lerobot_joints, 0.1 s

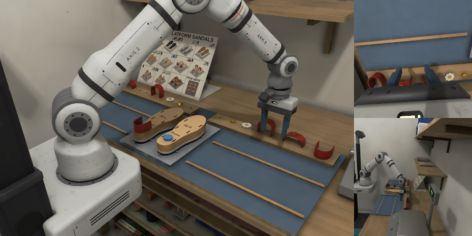R joints 32 43 90 0 48 -30, 561 -320 856, -1 0 -100, 4 100 0, 60. Torso joints 465. Base. Camera -320 -633 1390, 68 56 -48, 62 -78 -3
{"j1.pos": 32.5, "j2.pos": 42.8, "j3.pos": 90.0, "j4.pos": -0.4, "j5.pos": 48.0, "j6.pos": -29.8, "grip.pos": 55, "t1.pos": 465.2, "forward.pos": 0.0, "left.pos": 0.0, "turn_left.pos": 0.0}

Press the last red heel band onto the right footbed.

{"j1.pos": 35.1, "j2.pos": 49.1, "j3.pos": 78.2, "j4.pos": -0.6, "j5.pos": 53.0, "j6.pos": -32.3, "grip.pos": 55, "t1.pos": 465.2, "forward.pos": 0.0, "left.pos": 0.0, "turn_left.pos": 0.0}
